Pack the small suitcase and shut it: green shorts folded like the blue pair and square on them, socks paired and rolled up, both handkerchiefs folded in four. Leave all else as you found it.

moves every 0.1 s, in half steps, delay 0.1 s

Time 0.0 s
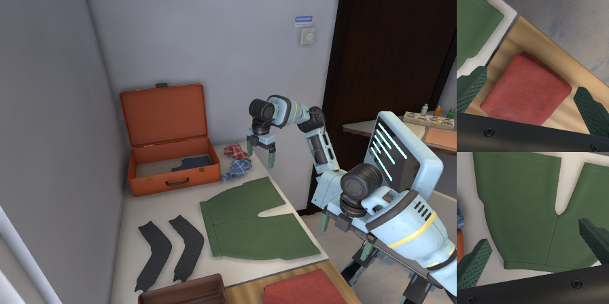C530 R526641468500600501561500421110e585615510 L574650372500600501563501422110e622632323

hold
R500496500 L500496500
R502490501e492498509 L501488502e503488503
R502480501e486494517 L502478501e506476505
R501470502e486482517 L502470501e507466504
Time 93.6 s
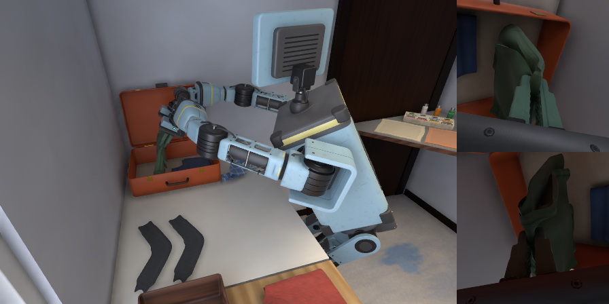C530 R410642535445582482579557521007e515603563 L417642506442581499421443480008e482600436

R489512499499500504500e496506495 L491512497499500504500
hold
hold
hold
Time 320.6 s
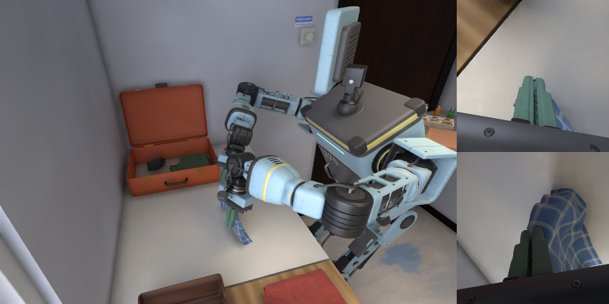C530 R487662457465593490593536510002e516595537 L493662400481597482430500572002e560605358

R489516499501500502500 L488516495
R496506501 L495504497
hold
hold
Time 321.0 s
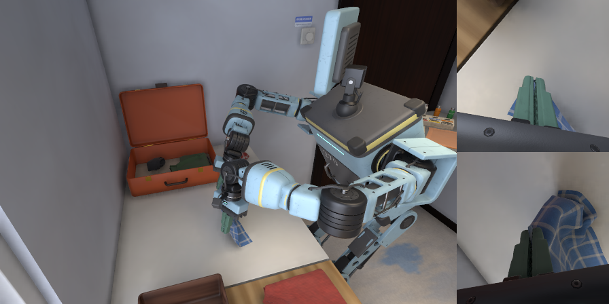C530 R485665456464593490592537510002e516596536 L491665399481597482430500571002e560605359

hold
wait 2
B501500500
B509498500
B522496500
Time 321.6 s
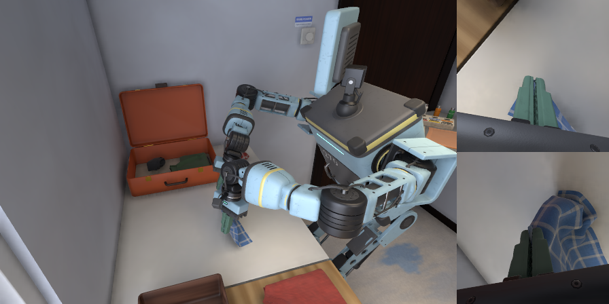C530 R484665456463593490592538510002e515596535 L491665399481596482430500571002e559605359

B537494500
B549493500
B555491499
B555491499
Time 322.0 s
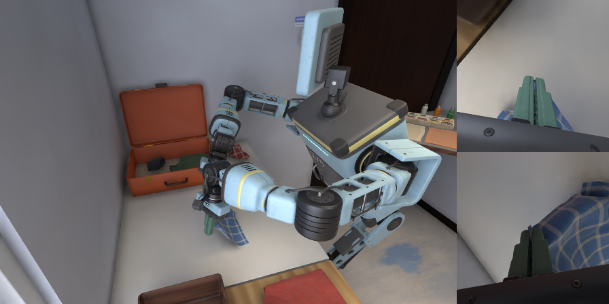C530 R464665454464593491592537510002e496596534 L471665397481597482430500571002e539605357

B549492500
B538494500
B522496500
B508499500
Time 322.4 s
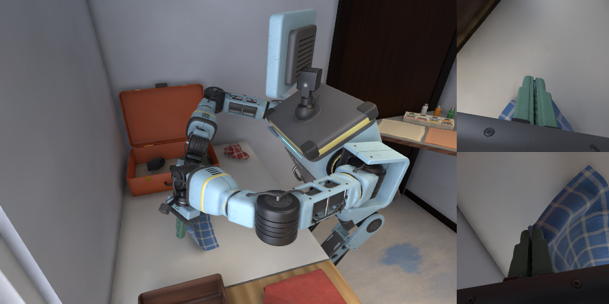C530 R446666452464593491593537510002e478596532 L453666395482597482430500571002e522605355

hold
hold
hold
hold
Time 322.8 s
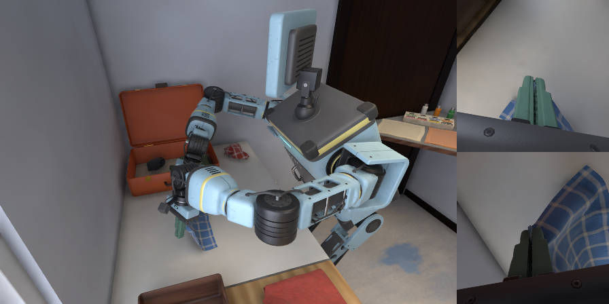C530 R448665452464593490592537510002e479596532 L454665395481597482430500571002e522605355

hold
hold
R489506497 L489506497498500501500
R474514496 L473514494497500503500
